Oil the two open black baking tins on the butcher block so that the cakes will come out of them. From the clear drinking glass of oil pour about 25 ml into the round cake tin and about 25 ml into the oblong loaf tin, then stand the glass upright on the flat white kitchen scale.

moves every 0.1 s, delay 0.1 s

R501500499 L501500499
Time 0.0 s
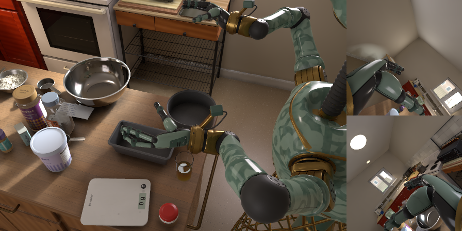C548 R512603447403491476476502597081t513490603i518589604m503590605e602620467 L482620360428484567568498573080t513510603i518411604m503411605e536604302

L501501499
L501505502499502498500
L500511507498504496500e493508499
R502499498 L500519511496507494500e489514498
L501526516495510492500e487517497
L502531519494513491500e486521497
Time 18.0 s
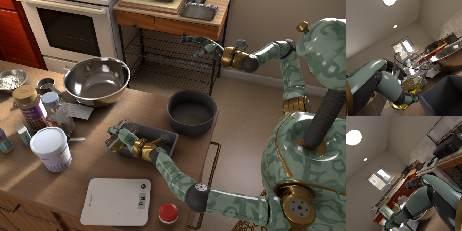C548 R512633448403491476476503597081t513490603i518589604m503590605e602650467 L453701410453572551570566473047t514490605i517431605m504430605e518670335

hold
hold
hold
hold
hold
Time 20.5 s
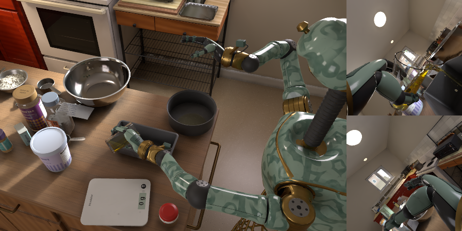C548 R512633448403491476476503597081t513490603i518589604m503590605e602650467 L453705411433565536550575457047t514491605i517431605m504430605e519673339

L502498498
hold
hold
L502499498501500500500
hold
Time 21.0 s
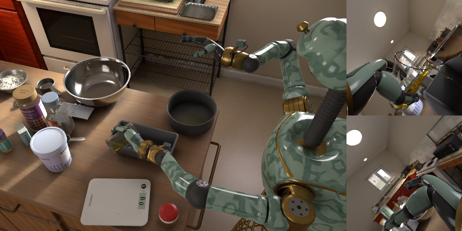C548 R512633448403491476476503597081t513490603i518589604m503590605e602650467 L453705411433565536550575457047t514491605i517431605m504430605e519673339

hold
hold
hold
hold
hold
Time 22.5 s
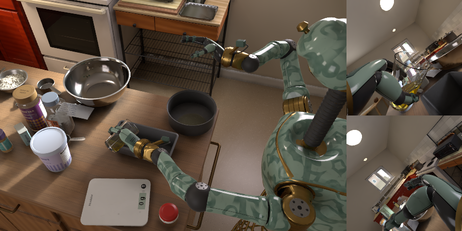C548 R512633447403491476476503597081t513490603i518589604m503590605e602650467 L453701410452572550570566472047t514490605i517431605m504430605e518669335

L500493489512499486500
L500494486511499486500
L500495484511499485500
L499495481511499485500
L499496476510498485500
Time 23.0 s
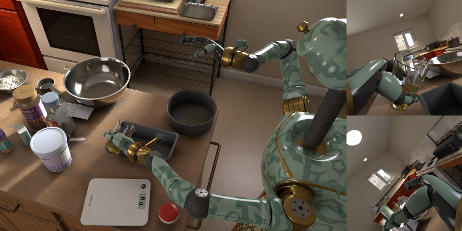C548 R512633447403491476476503597081t513490603i518589604m503590605e602650467 L452698403473569567588546487047t514490605i517431605m504430605e517666328

L499498472510497485500
L498499469510497485500
L497501465509497485500
L497503460509497485500
L496506456509497485500
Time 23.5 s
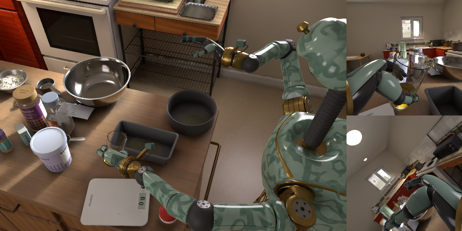C548 R512633447403491476476503597081t513490603i518589604m503590605e602650467 L450697386488562578598521498047t514490605i517431605m504430605e518661317

L495511453509497486500
L494517453509497488500
L495528462506498492500
L497536474503499496500e496526504
L500535486501499498500e496526507
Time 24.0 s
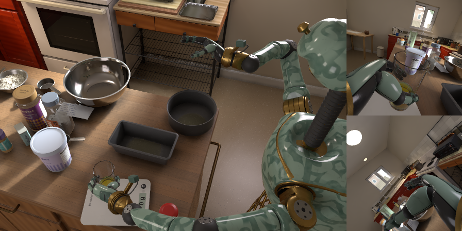C548 R512633447403491476476502597081t513490603i518589604m503590605e602650467 L447707366496552585600502504047t514490604i517431605m504430605e519667310

L502527496
L503518500
L503510500
L504504500
hold
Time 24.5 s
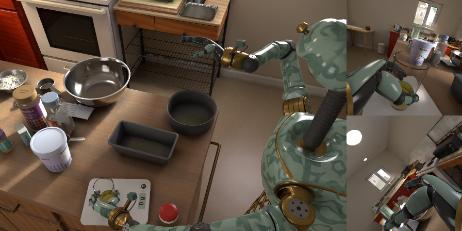C548 R512633447403491476476503597081t513490603i518589604m503590605e602650467 L446719364496552585600501504047t514490604i517431605m504430605e518674312

hold
hold
hold
hold
L504499501
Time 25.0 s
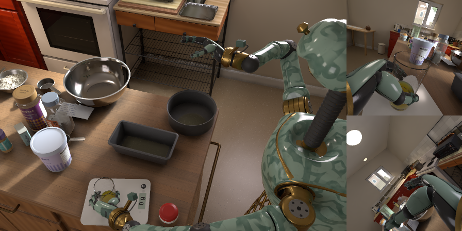C548 R512633447403491476476503597081t513490603i518589604m503590605e602650467 L446719364496552585600501504047t514490604i517431605m504430605e518674312

hold
hold
hold
L503500499
L503501500t501471494i500517498m500513498
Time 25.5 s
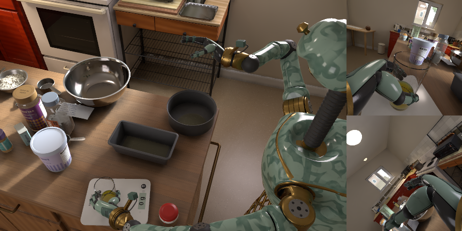C548 R512633447403491476476503597081t513490603i518589604m503590605e602650467 L446719365496552585600501504047t514490604i517431605m504430605e518674312

L503501500t500490499i500506500m500505500
Lt500501500i500499500m500499500
Lt500502500i500498500m500498500
Lt500503500i500497500m500497500
Lt500503500i500496500m500496500
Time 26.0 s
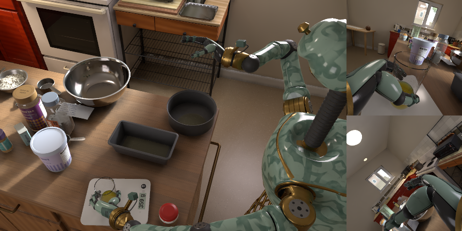C548 R512633447403491476476503597081t513490603i518589604m503590605e602650467 L446719365496552585600501504053t514493605i517429605m503427605e518674312

Lt499512499i500489500m500489500
Lt499510500i500491500m500491500
Li501494500m500495500
Lt500502500m500499500
L503499499t500503500i501495500m500496500
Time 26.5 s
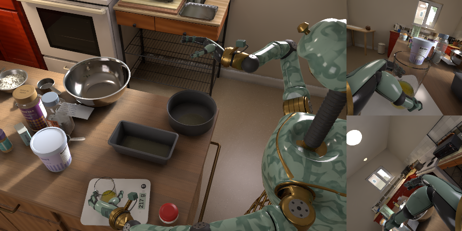C548 R512633447403491476476503597081t513490603i518589604m503590605e602650467 L446719365496552585600501504073t513504604i517419605m503418605e518674312

L503498495t500507499i500492499m500492500
L503496489
L504491480t500504499
L504485472
L505477468
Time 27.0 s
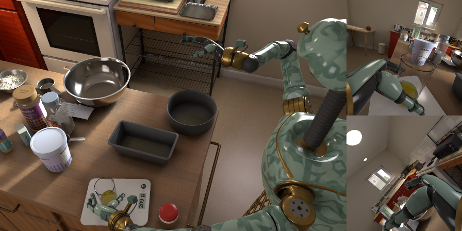C548 R512633447403491476476503597081t513490603i518589604m503590605e602650467 L446717359496552585600501504080t513510603i518412604m503411605e520671307

L504470466501500500500
L504467468504500500500
L504465471506500500500
L503468477507500500500
L503472483506500500500
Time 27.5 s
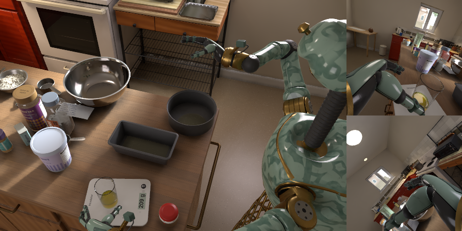C548 R512633447403491476476502597081t513490603i518589604m503590605e602650467 L447698341496545589600501504080t513511603i518412604m503410605e524662298

L503480489504500500500
L503487494
L502494497
L502498500500500500500
hold
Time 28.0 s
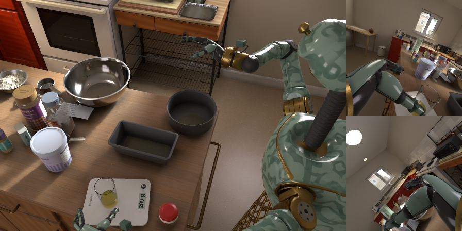C548 R512633447403491476476502597081t513490603i518589604m503590605e602650467 L447692337496542591600500504080t513511603i518412604m503410605e525660297

hold
hold
L503499500
hold
hold
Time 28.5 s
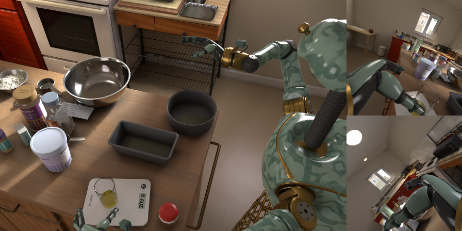C548 R512633447403491476476502597081t513490603i518589604m503590605e602650467 L448692337496542591600500504080t513511603i518412604m503410605e525660296

hold
hold
hold
hold
hold
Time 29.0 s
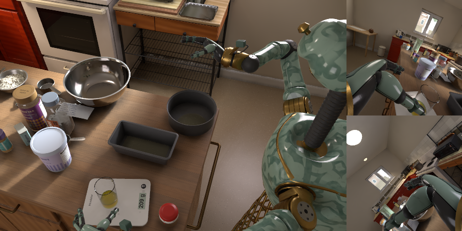C548 R512633447403491476476502597081t513490603i518589604m503590605e602650467 L448692337496542591600500504080t513511603i518412604m503410605e525660296

hold
hold
hold
hold
hold
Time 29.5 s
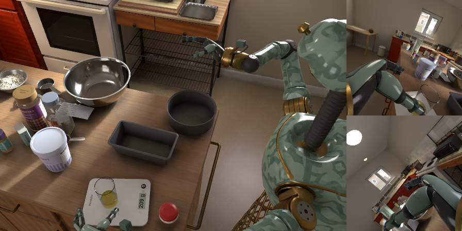C548 R512633447403491476476502597081t513490603i518589604m503590605e602650467 L448692337496542591600500504080t513511603i518412604m503410605e525660296

done
